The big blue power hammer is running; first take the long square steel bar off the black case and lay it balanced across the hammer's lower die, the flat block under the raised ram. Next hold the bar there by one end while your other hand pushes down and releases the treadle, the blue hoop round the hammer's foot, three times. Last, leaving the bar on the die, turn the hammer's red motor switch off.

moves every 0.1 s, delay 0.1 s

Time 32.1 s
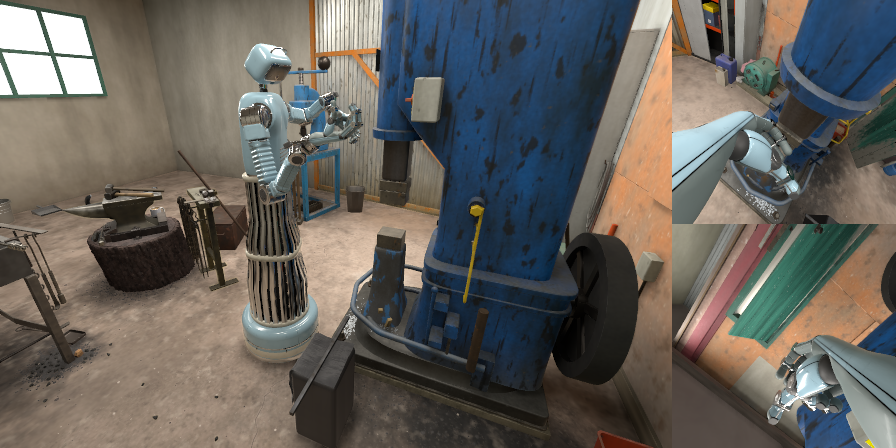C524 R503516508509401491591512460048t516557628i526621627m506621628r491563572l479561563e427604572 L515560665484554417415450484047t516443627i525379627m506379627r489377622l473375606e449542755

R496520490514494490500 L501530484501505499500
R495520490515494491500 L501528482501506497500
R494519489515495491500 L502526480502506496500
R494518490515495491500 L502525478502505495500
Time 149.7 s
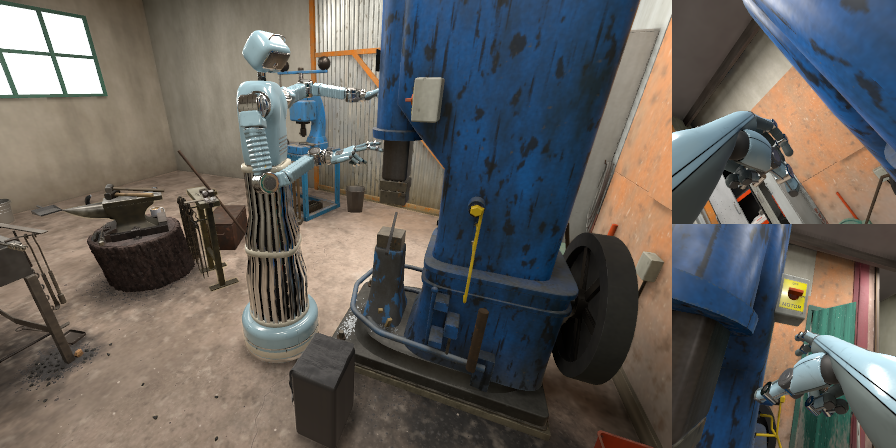C524 R534578609574566514563440451108t541568628i529704587m506699612r490558562l478557557e422593572 L578518713561578489423562513041t516440627i526382628m507382627r490437572l479439563e452500753

R499480500e499480500 L499480500e500482500
R499480500t500499500e499480501 L499480500e500482500
R500480500t500501500e499480501 L500480500e500483500
R500480499e499480501 L500480500e500483500
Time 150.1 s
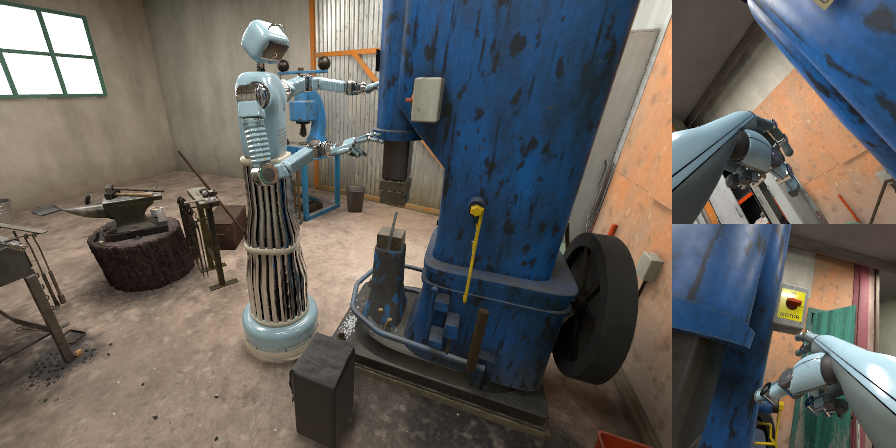C524 R534569609574566514563440451108t541568627i529704587m506699612r490558562l478557557e422584572 L577509713561578489423562513041t516440627i526382628m507382627r490437572l479439563e452491754

R500480499t500501500e499480501 L500480499e500483500
R500480500t500499500e499480501 L499480499e500483500
R500481500e499480501 L499480499e500483501
R499480499e499480501 L500480500e500483500
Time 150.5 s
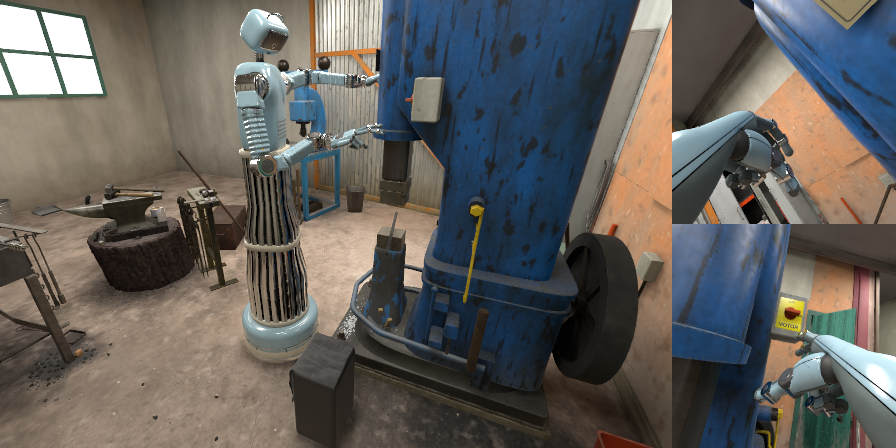C524 R534560609574566514563440451108t541568627i529704587m506699612r490558562l478557557e422575573 L577500713561578489423562513041t516440627i526382628m507382627r490437572l479439563e452484754

R499480499t500501500e498481501 L500480500e500485500
R500482500t500501500e498481501 L500483499500500501500e500487501
R500486500e498481501 L500486499e501488501
R500490500t500499500e498486501 L500489500e500492501
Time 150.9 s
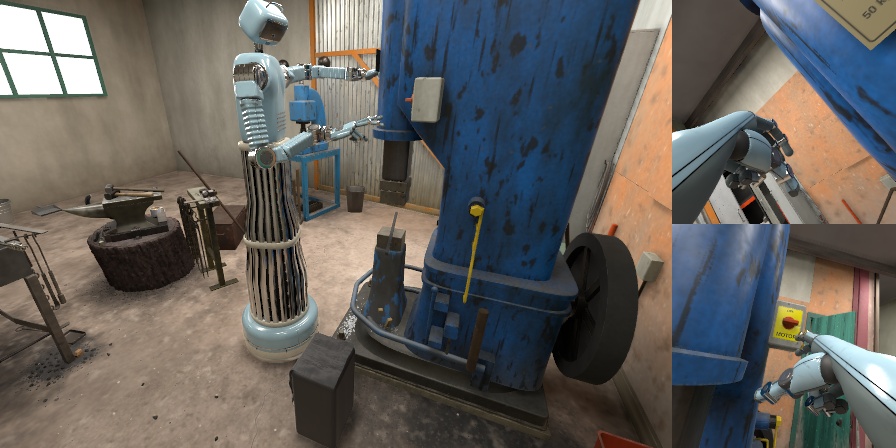C524 R534551609574566514563440451108t541568628i529704587m506699612r490558562l478557557e421564573 L578491713560579489422561513041t516440627i526382628m507382627r490437572l479439563e452475754

R500494500e498493501 L499493500
R500497500t500499500
Rt500501500
hold
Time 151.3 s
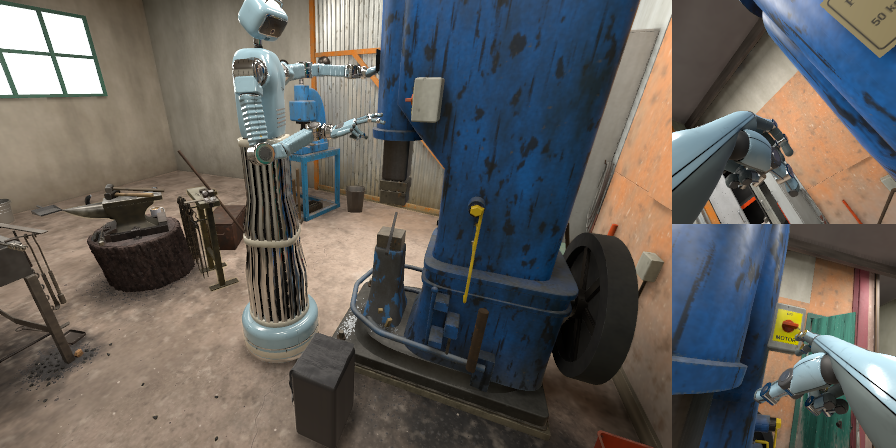C524 R534550609574566514563440451108t541568628i529704587m506699612r490558562l478557557e420562574 L577490713560579489422561513041t516440627i526382628m507382627r490437572l479439563e452474754

Rt500501500
Rt500499500
hold
hold
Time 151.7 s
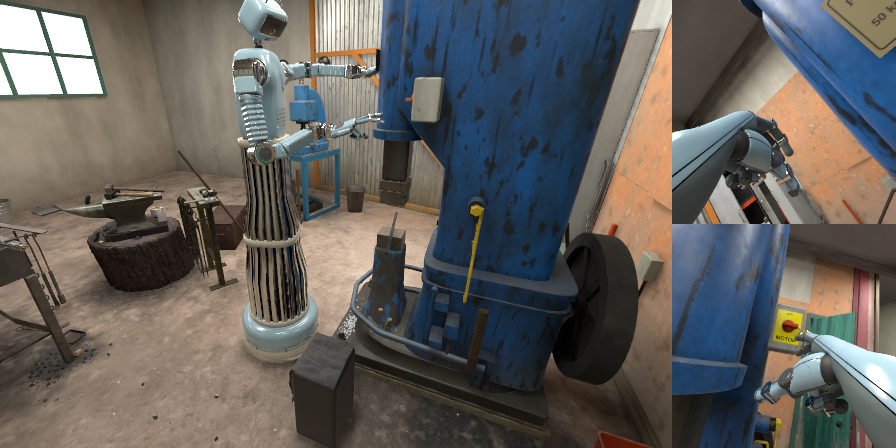C524 R534550609574566514563440451108t541568628i529704587m506699612r490558562l478557557e420562574 L577490713561579489422561513041t516440627i526382628m507382627r490437572l479439563e452474754

Rt500501500
hold
Rt500501500
Rt500499500
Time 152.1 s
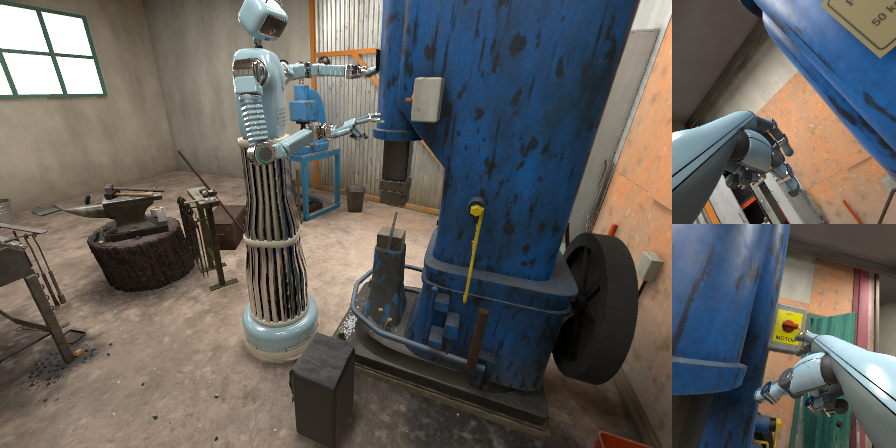C524 R534550609574566514563440451108t541568628i529704587m506699612r490558562l478557557e420562574 L577490713561579489422561513041t516440627i526382628m507382627r490437572l479439563e452474754

hold
hold
Rt500501500
Rt500501500
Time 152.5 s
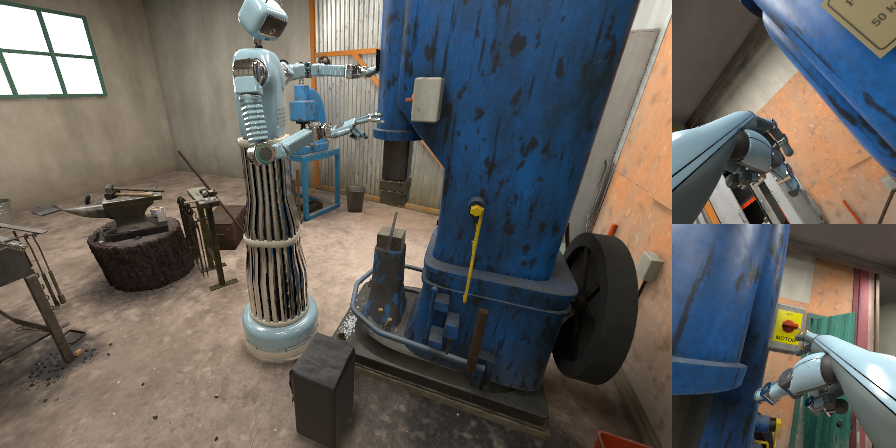C524 R534550609574566514563440451108t541567628i529704587m506699612r490558562l478557557e420562574 L577490713561579489422561513041t516440627i526382628m507382627r490437572l479439563e452474754

hold
Rt500499500
hold
Rt500499500
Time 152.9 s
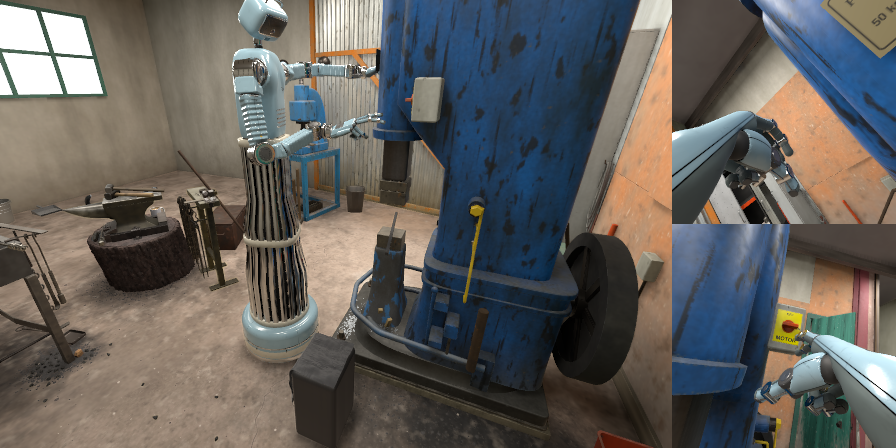C524 R534550609574566514563440451108t541568628i529704587m506699612r490558562l478557557e420562574 L577490713561579489422561513041t516440627i526382628m507382627r490437572l479439563e452474754

Rt500501500
hold
Rt500501500
Rt500499500
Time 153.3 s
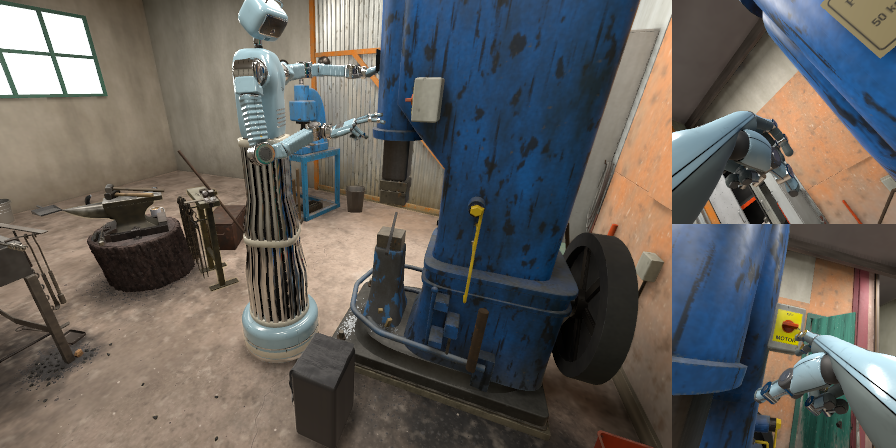C524 R534550609574566514563440451108t541568628i529704587m506699612r490558562l478557557e420562574 L577490713561579489422561513041t516440627i526382628m507382627r490437572l479439563e452474754

hold
hold
Rt500501500
hold
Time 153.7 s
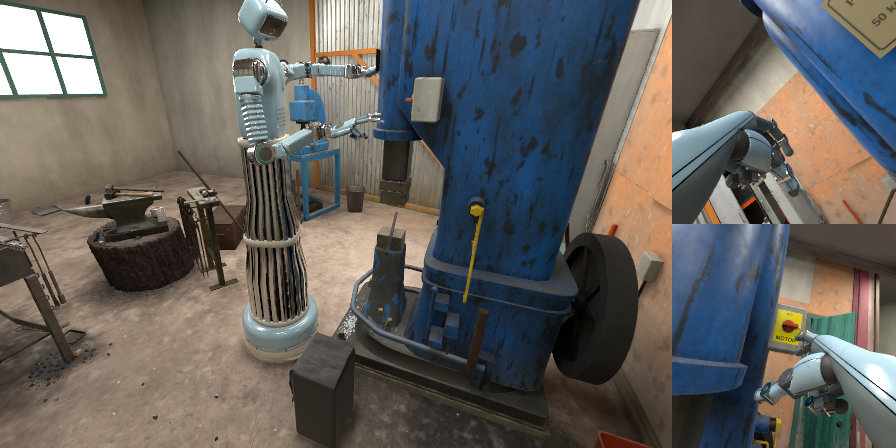C524 R534550609574566514563440451108t541567628i529704587m506699612r490558562l478557557e420562574 L577490713561579489422561513041t516440627i526382628m507382627r490437572l479439563e452474754

Rt500501500
Rt500499500
hold
hold
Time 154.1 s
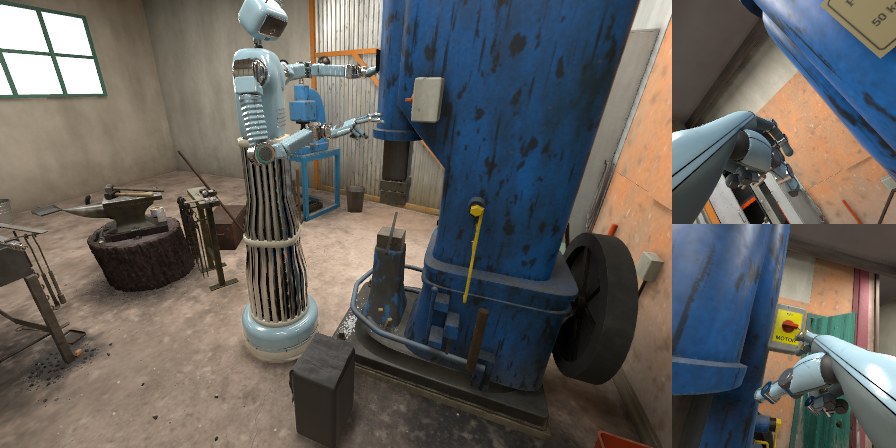C524 R534549609574566514563440451108t541568628i529704587m506699612r490558562l478557557e420562574 L577490713561579489422561513041t516440627i526382628m507382627r490437572l479439563e452474754

Rt500501500
Rt500501500
hold
Rt500499500
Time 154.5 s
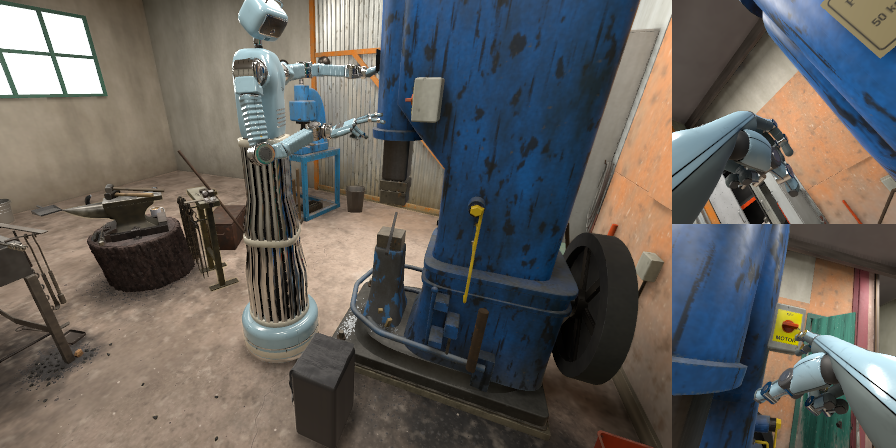C524 R534549609574566514563440451108t541568628i529704587m506699612r490558562l478557557e420562574 L577490713561579489422561513041t516440627i526382628m507382627r490437572l479439563e452474754

hold
hold
Rt500501500
hold
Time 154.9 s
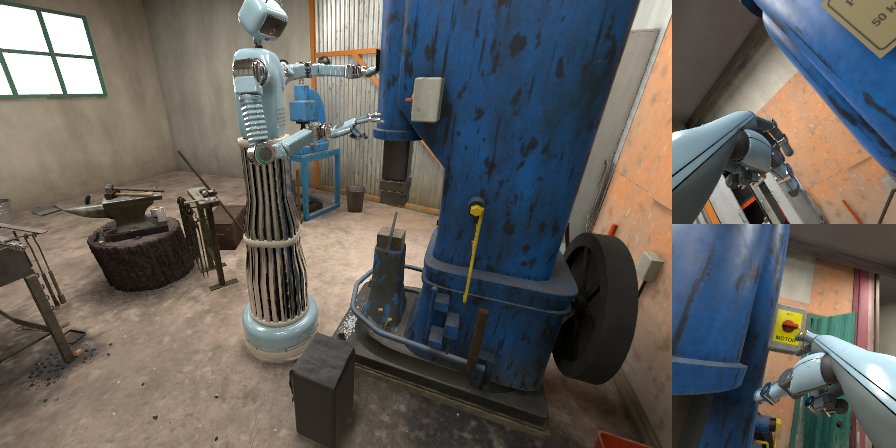C524 R534549609574566514563440451108t541567628i529704587m506699612r490558562l478557557e420562574 L577490713561579489422561513041t516440627i526382628m507382627r490437572l479439563e452474754

Rt500501500
Rt500499500
hold
hold
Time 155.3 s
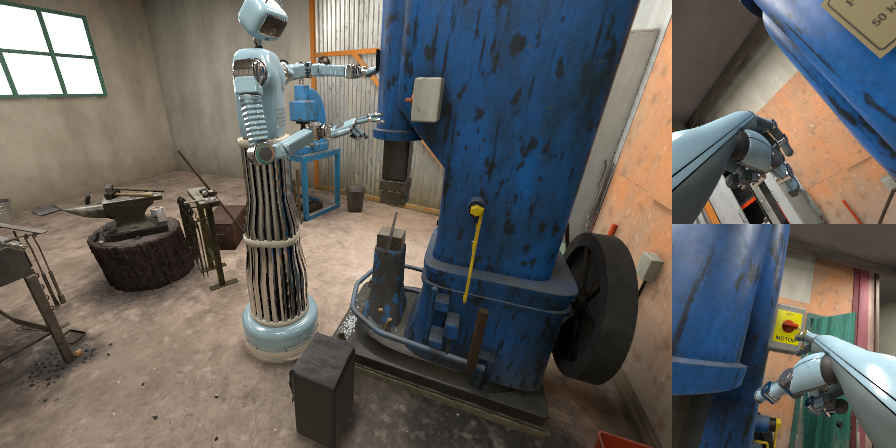C524 R534549609574566514563440451108t541567628i529704587m506699612r490558562l478557557e420562574 L577490713561579489422561513041t516440627i526382628m507382627r490437572l479439563e452474754

Rt500501500
hold
Rt500501500
Rt500499500
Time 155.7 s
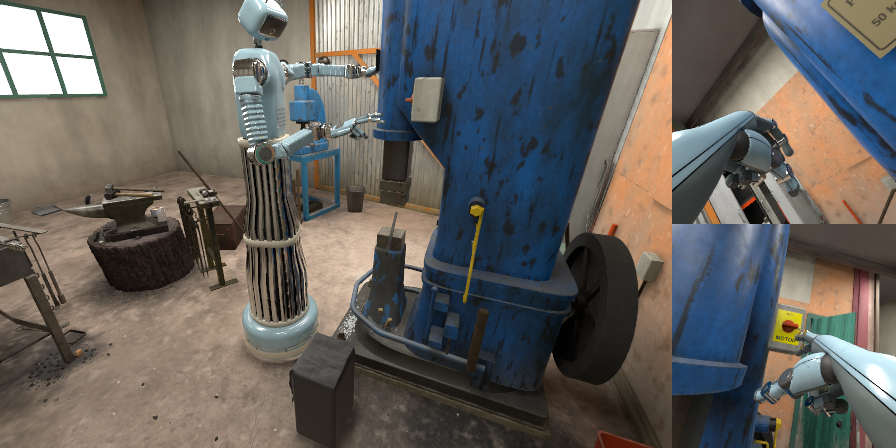C524 R534549609574566514563440451108t541568628i529704587m506699612r490558562l478557557e420562574 L577490713561579489422561513041t516440627i526382628m507382627r490437572l479439563e452474754

hold
hold
R505491499t500500499
R511482498t500501500
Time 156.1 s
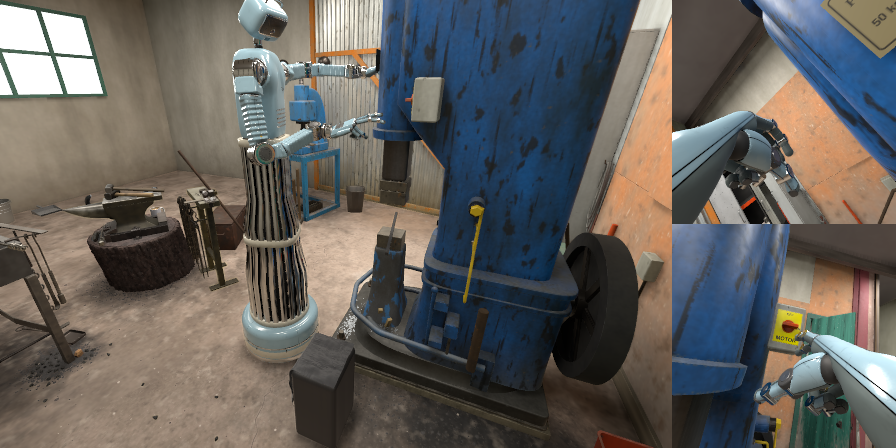C524 R534549609574566514563440451108t541567628i529704587m506699612r490558562l478557557e420562574 L577490713561579489422561513041t516440627i526382628m507382627r490437572l479439563e452474754

R515477497t500502500
R518473496t500503500e528494496
R521471495t500500499e532491494
R522473493t500498500
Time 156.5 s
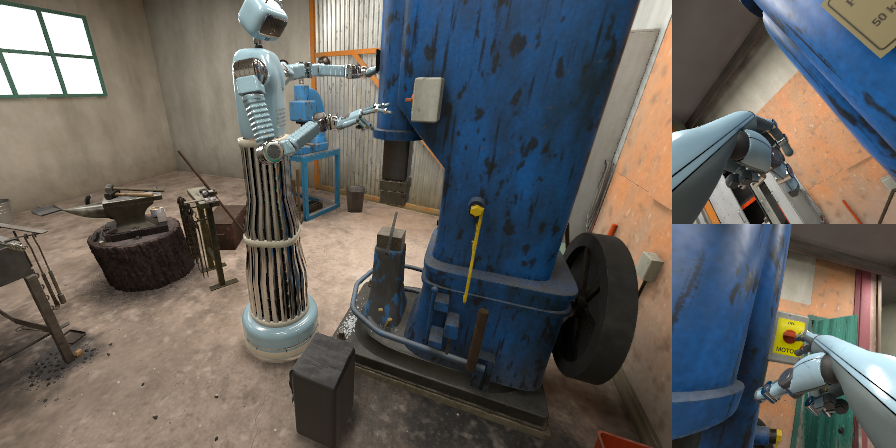C524 R543537607574566514563440451108t541570627i529704587m506699612r490558562l478557557e433560573 L577490713561579489422561513041t516440627i526382628m507382627r490437572l479439563e452474754

R523481492t500498500
R524489491t500502500
R522495491t500502500
R519498492
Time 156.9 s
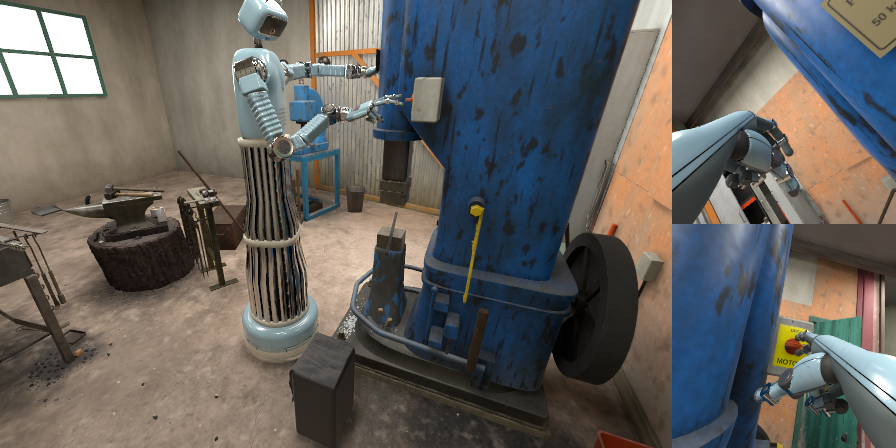C524 R554531604573566514563440451108t541569627i529704587m506699612r490558562l478557557e443556572 L577490713561579489422561513041t516440627i526382628m507382627r490437572l479439563e452474754

R515500492t500499500
R511500494498500500500t500498500
R505500493492501502500m500501499
R502502491486503505500t500501500m501504496
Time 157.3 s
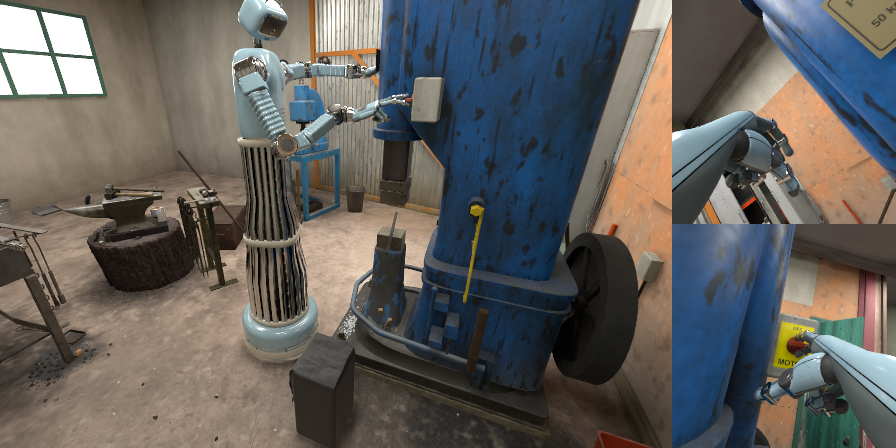C524 R558531601573568510563438453108t541568627i529704587m505695615r490558562l478557557e446554570 L577489713561579489422562513041t516440627i526382628m507382627r490437572l479439563e452474754

R501503489483504506500m501507493
R500503488482503506500m502511489
R499501488482503507500t500499500m502512487
R499499488482504507500i500499503m501512487
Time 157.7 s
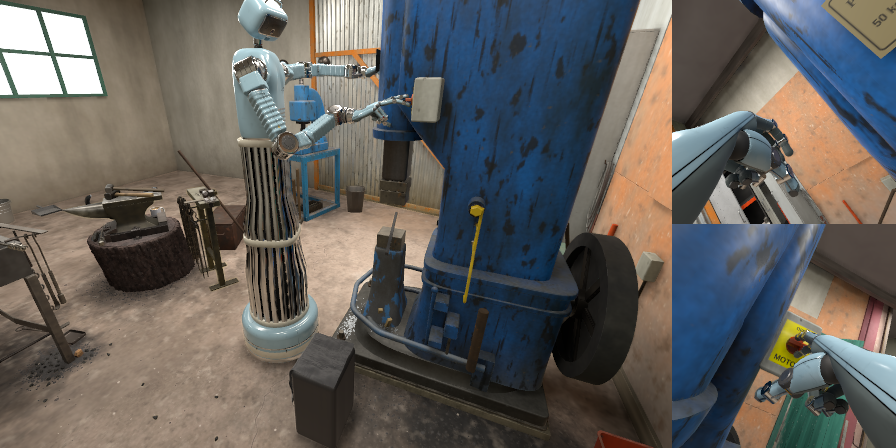C524 R557533597568573490566434465108t541569627i529704586m506695615r490558562l478557557e447553567 L577490713561579489422562513041t516440627i526382628m507382627r490437572l479439563e452474754

R500498489482504506500i499497506m500512487 L501500499
R500498489482504506500t500501500m499511488
R499498489482503507500t500501500i498498505
R499498489482504507500i497499502m501503497
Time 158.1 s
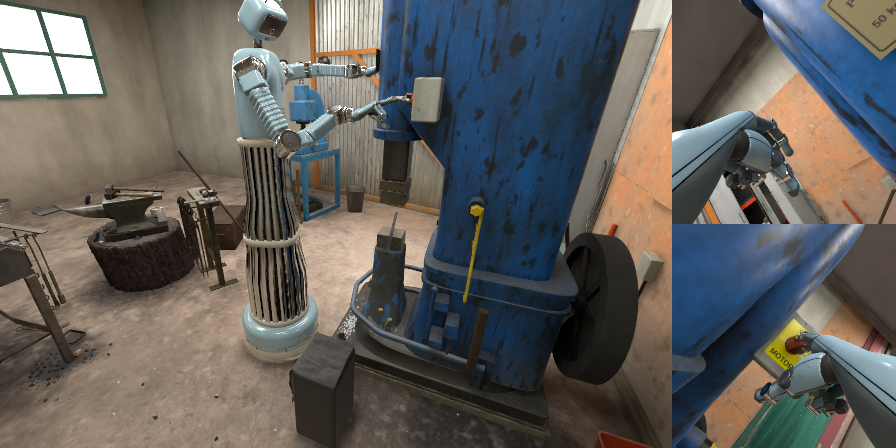C524 R555533590560571463570432481108t541569627i530703590m504704606r490558562l478557557e450550562 L577490713561579489422562513041t516440627i526382628m507382627r490437572l479439563e452474754

R498498489483504507500t500499500i496501499m502498504
R498498488483504507500t500499500i495502495m503493509
R498497489483505507500i494503493m504491511
R498497489483505507500t500501500i495503493m504487512e509490491
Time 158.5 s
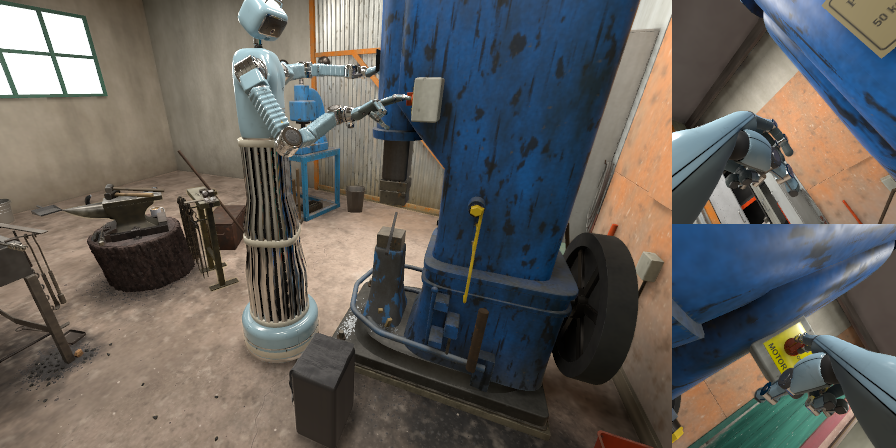C524 R553531586551563441575434495108t541568627i528704587m506702610r490558562l478557557e453547559 L577489713561579489422562513041t516440627i526382628m507382627r490437572l479439563e452474754

R498497489483505507500i497503493m504487512e510489490
R498496490483505508500t500501500i501501497m502490508
R497496491483505508500t500499500i505499502m499495503
R497495491483505507500i504498505m495503496
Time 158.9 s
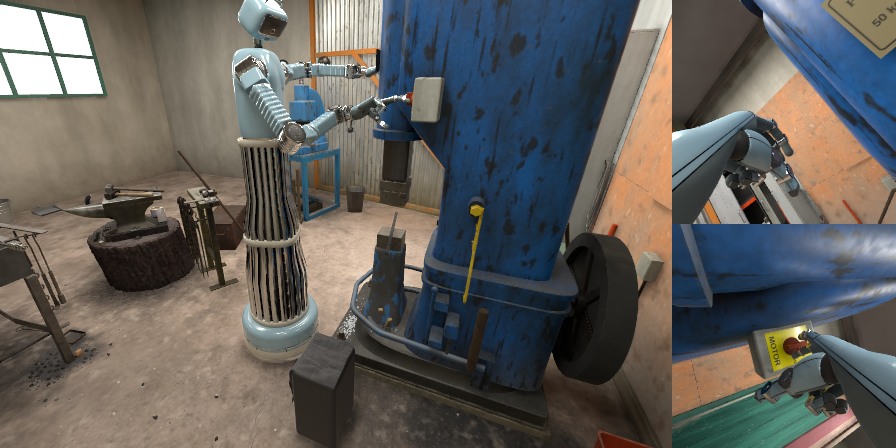C524 R552528581542548423581441507108t541569627i527706582m509690620r490558562l478557557e456543555 L577490713561579489422561513041t516440627i526382628m507382627r490437572l479439563e452474754

R497494493483505507500m495508492
R496492495483505506500t500501500m498508493
R496492496483505506500t500501500m500505496
R497492497483504506500i500499501m502504497
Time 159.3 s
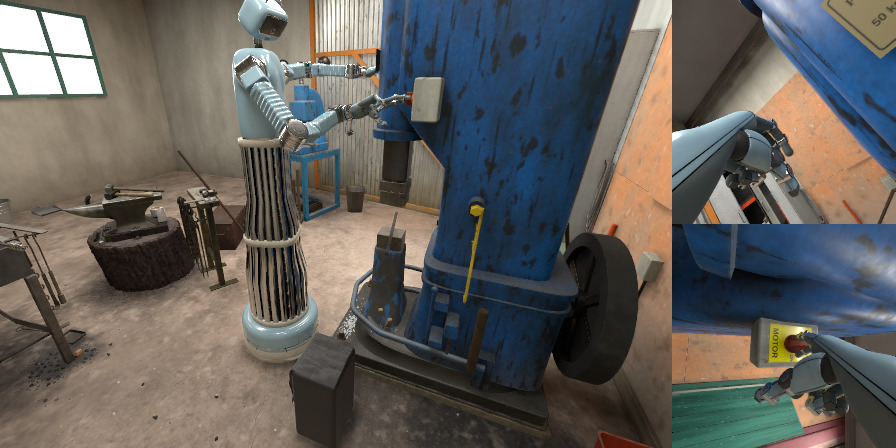C524 R550524578533532411586451515108t541568627i529705586m504697613r490558562l478557557e458541553 L577490713561579489422561513041t516440627i526382628m507382627r490437572l479439563e452474754

R497491496483504505500t500499500m503505497 L500500499
R497491497483504505500t500499500m504505496e511484490
R498491499483503506500i500499502m504505495e523466483
R498491499484503506500t500501500i500498505m504505494e528456482
